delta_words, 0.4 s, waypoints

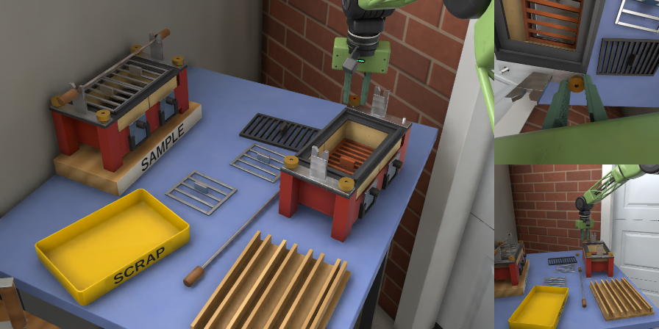R 237 670 1107, 0 100 0, -99 0 17, 24. Base. Camera 797, 1 60 80, 100 -1 0

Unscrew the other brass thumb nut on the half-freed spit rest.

R down 1 ccw 38 close 24 B500500500
